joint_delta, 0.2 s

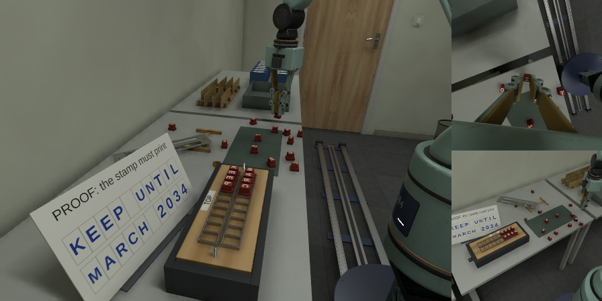R joints 36 30 123 0 27 83, 534 -360 70, 0 0 -100, -88 48 -1, 18. Torso joints 37. Base. Camera 511 770 413, 18 -88 -43, -98 -22 3

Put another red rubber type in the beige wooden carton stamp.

R500492494501519499491
